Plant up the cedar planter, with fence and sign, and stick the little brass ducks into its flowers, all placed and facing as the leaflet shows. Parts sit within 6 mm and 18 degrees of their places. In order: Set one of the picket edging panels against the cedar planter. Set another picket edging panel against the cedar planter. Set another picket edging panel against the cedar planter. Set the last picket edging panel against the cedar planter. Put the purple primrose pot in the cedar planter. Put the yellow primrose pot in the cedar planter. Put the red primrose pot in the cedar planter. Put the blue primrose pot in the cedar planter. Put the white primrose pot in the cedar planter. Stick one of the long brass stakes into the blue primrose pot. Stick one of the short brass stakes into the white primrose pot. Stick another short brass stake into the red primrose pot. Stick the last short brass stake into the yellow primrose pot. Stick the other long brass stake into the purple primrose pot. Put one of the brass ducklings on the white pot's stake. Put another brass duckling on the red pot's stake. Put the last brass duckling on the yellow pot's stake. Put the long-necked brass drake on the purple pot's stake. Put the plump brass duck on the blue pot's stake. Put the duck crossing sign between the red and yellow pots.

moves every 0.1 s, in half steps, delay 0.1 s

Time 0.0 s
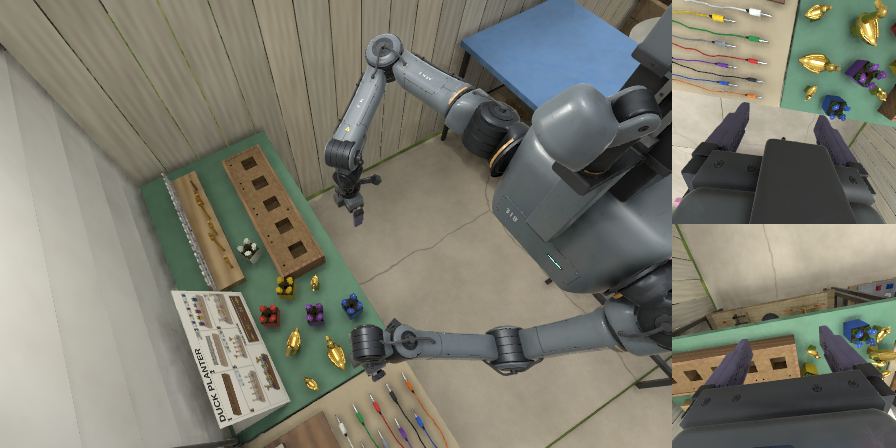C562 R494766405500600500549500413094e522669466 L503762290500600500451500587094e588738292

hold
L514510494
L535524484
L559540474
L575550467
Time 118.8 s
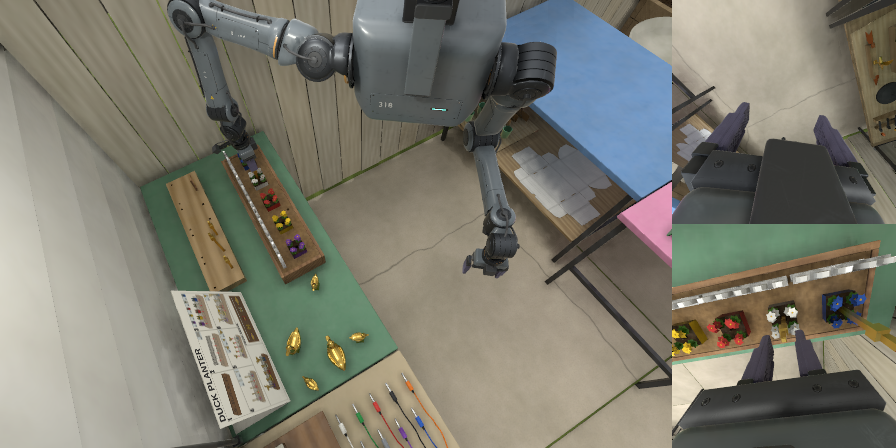C562 R402784469502600501452500588032e401639481 L602804364500600500402500518094e600736454

R500484500e500484500 L500484500e500482500
R500468500e500468500 L500468500e500464500
R500456500e501456501 L500454500e500456500
R500448500e504450504 L500448500e499458501
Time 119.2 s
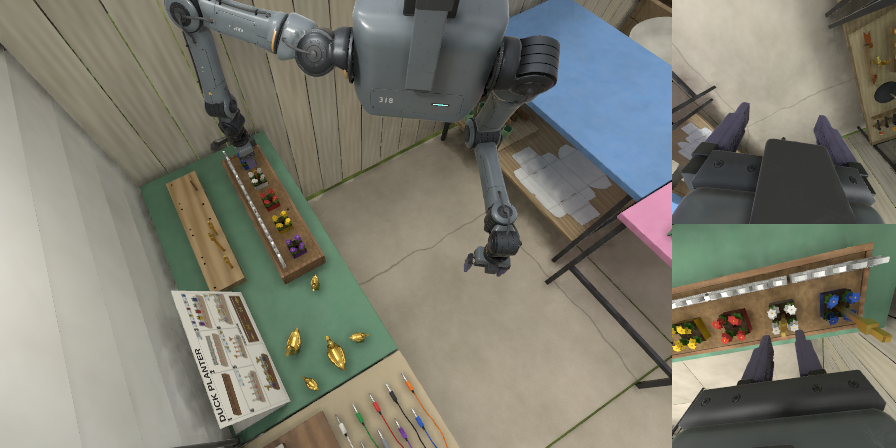C562 R402777469502600501452500588032e401633481 L602797364500600500402500518094e600730454

R500452500e503452503 L500452500e499460501
R500460500e500460500 L499460501e500460500
R501462499e500462500 L500462500e500460500
R501464499e499462499 L500464500e501460499
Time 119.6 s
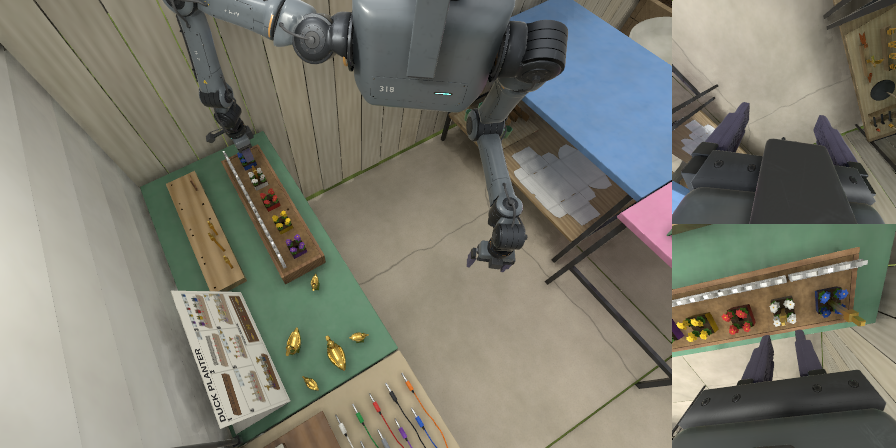C562 R402767469502600501452500588032e401623482 L602787364500600500402500518094e600721454

R500474500e496472493 L500474500e503460497
hold
R500498500
hold
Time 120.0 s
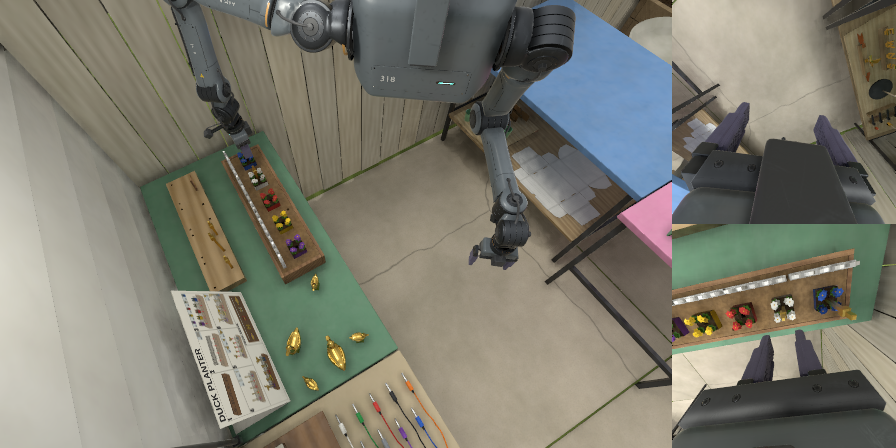C562 R402764469503600501452500588032e401620481 L602784364500600500402500518094e600716453

hold
hold
R490492487500500500504
R477486469
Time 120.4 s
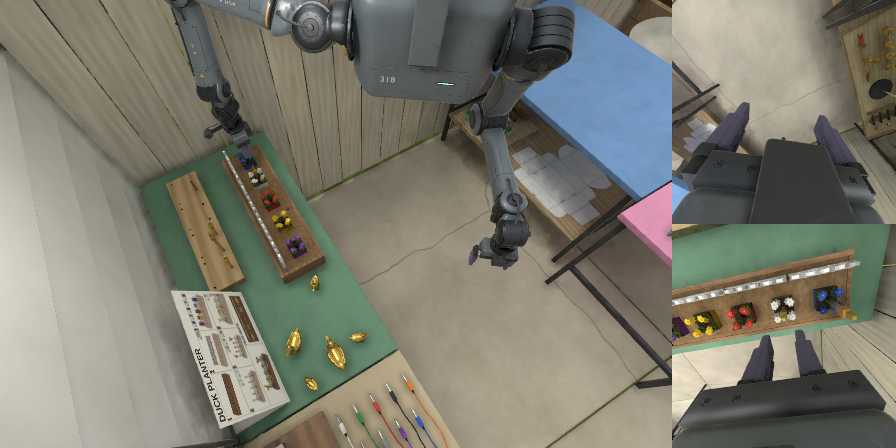C562 R401763468502600501452500588032e401619481 L602784364500600500402500518094e600716454

R461504445
R450528431499498501500
R447538423
R447538423
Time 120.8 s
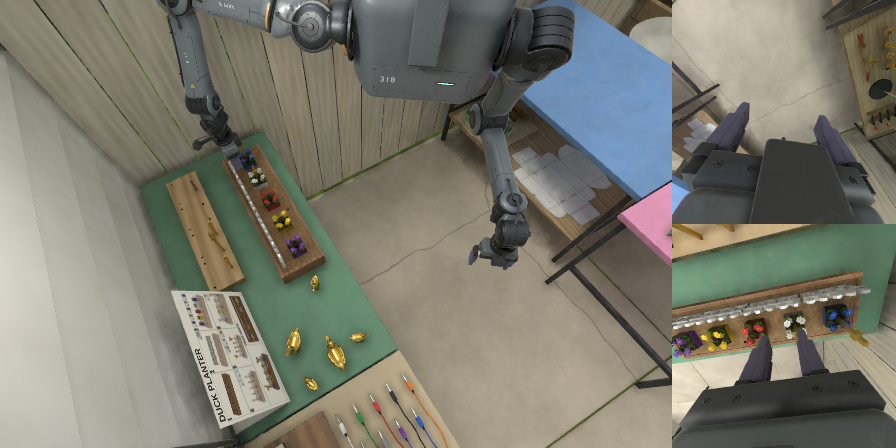C562 R391767454502600500451501587036e398626476 L602784364500600500402500518094e600716454

R445538421
R444540423500500503500
R445538424
R445538424
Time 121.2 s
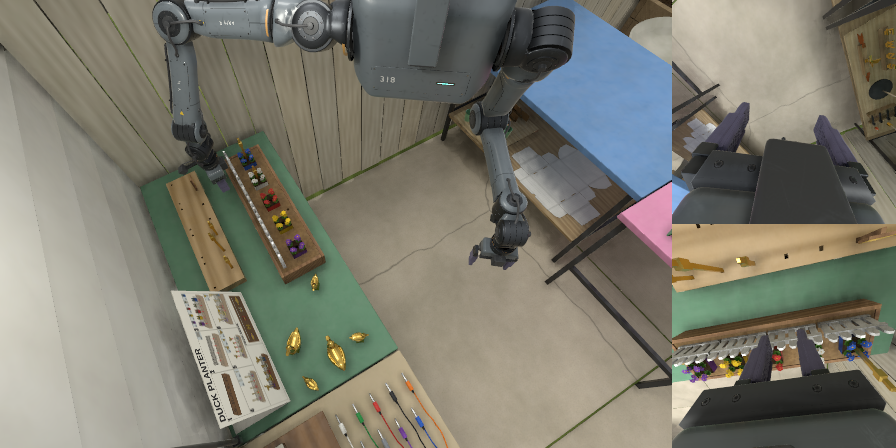C562 R379776437501600500451500587036e396639466 L602784364500600500402500518094e600716454

R444538423
R445538424
R453536431500500503500
R458536440
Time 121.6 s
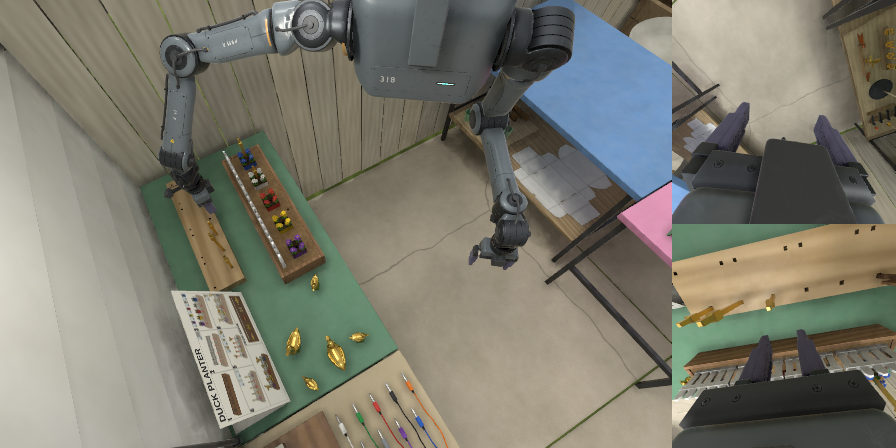C562 R367785420501600500451500587036e397654453 L602784364500600500402500518094e600716454

R473532462
R489526486
R494518500 L499500501
R499510501
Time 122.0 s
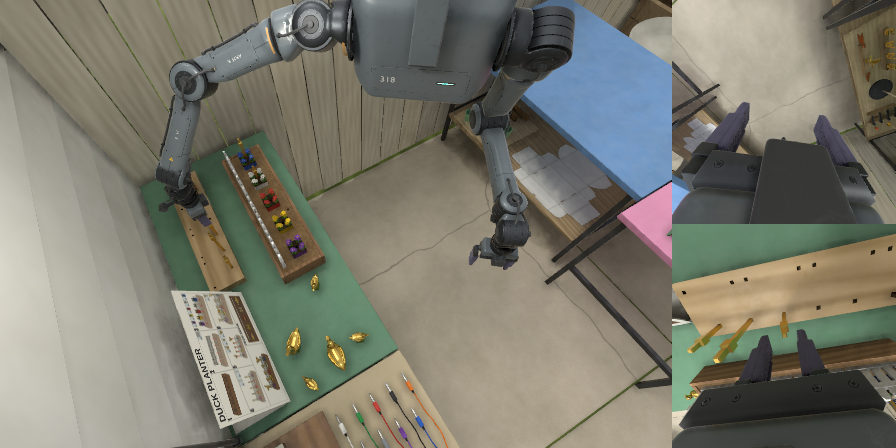C562 R363790415500600500451500587036e400662445 L602784364500600500402500518094e600716454

R500504500
hold
hold
R501520501
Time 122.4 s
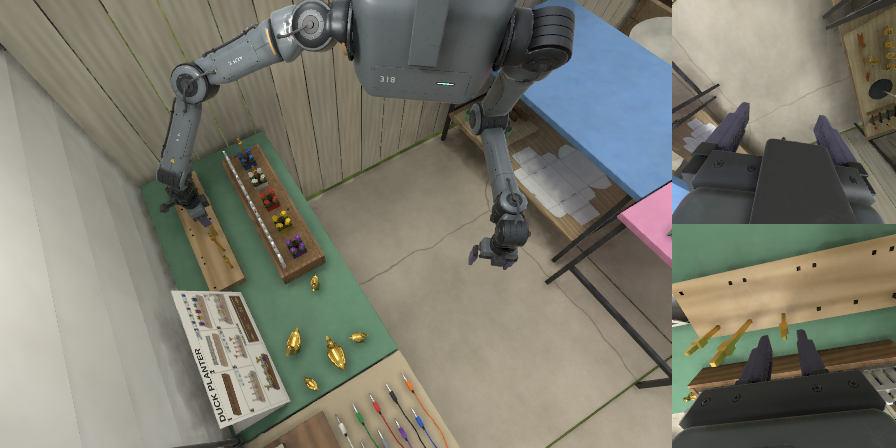C562 R363791415500600500451500587036e400662445 L602784364500600500402500518094e600716454

R503540503499500501500e513530481
R506554500e521544473
R501556499499500501464
R500548500500500500500
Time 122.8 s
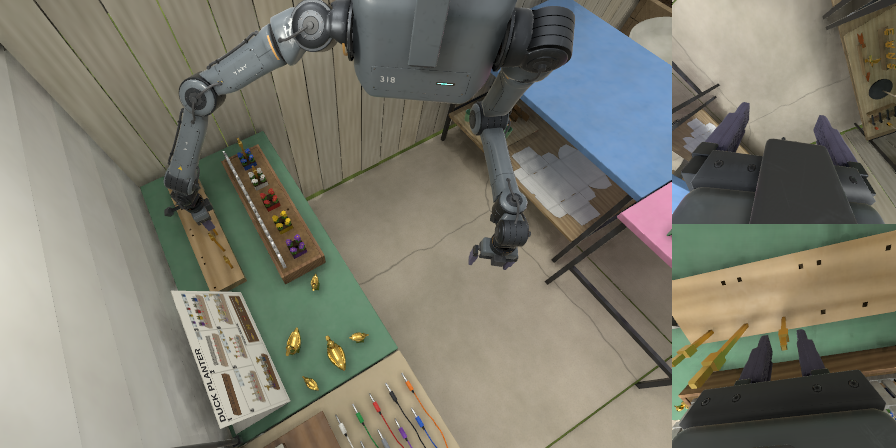C562 R363802415500600500451500587036e404672440 L602784364500600500402500518094e600716454

R500534503
R499516501
hold
hold
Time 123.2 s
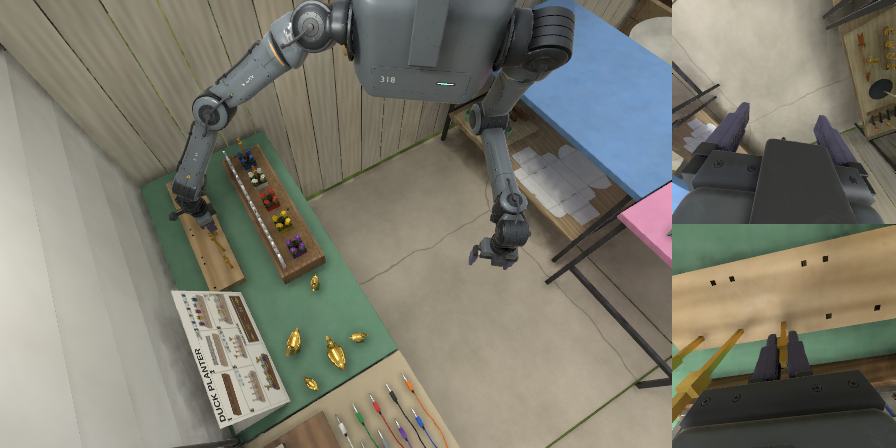C562 R363806415500600500451500587013e408678437 L602784364500600500402500518094e600716454

hold
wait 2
R500476500
R500450500
R503432503
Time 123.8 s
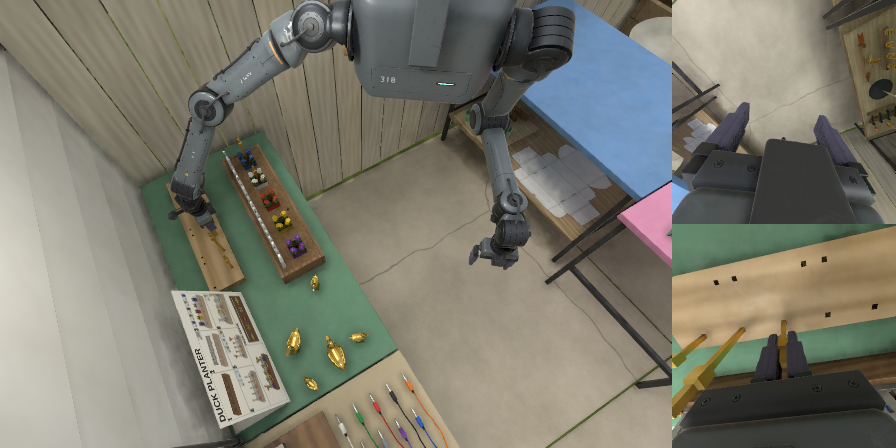C562 R363801416499600500451500587013e404671441 L602784364500600500402500518094e600716454

R514428505
R537428519
R558430532
R568432536
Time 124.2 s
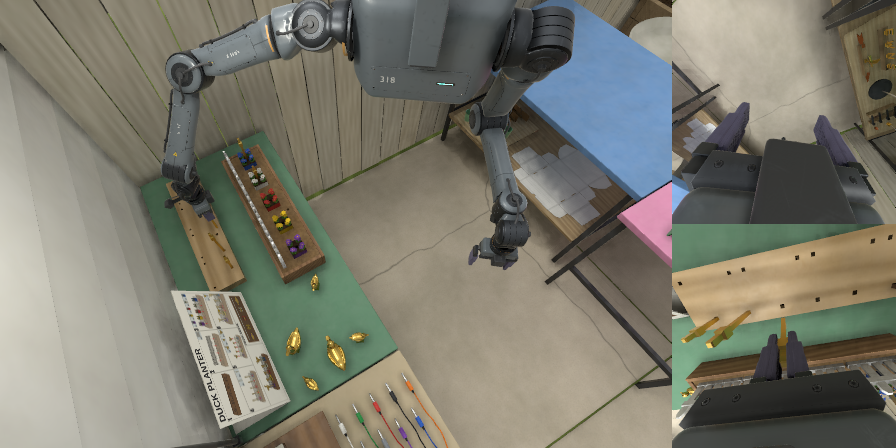C562 R371785420499600500451500587013e397653454 L602784364500600500402500518094e600716454

R570432535
R570432537
R571434539
R574440539
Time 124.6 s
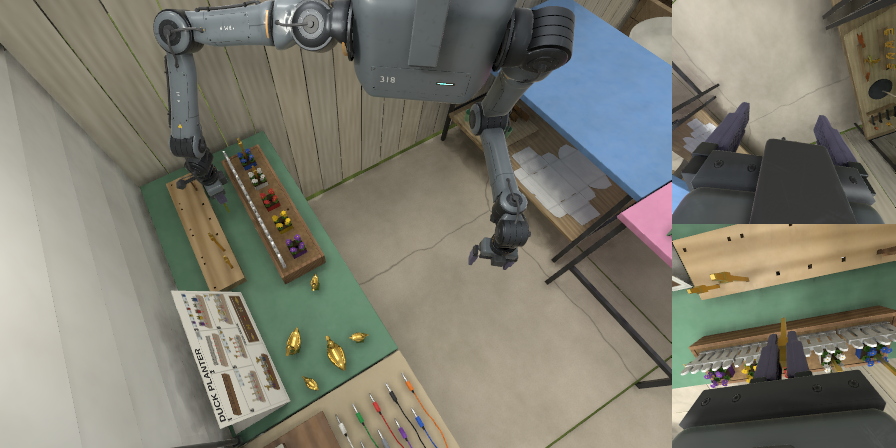C562 R386770428499600500451500587013e396637467 L602784364500600500402500518094e600716454

R578450540
R584470543
R588492547
R583524544
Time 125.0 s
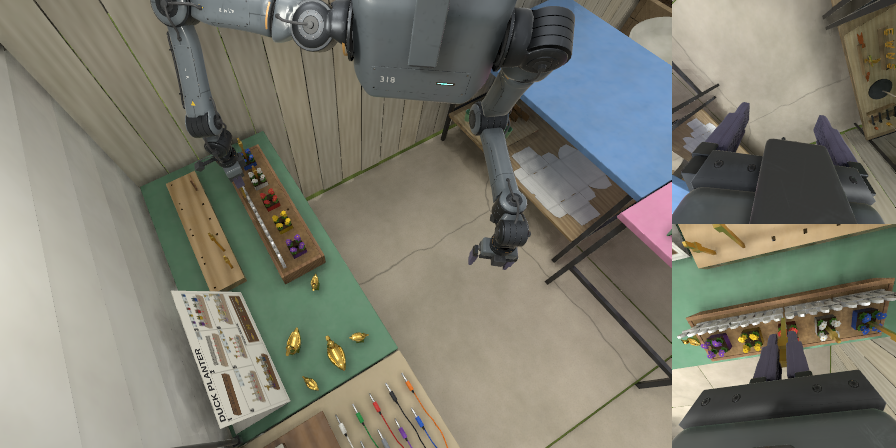C562 R405763437499600500451500587013e398628474 L602784364500600500402500518094e600716454

R568550539
R548568525
R527574515
R510558507
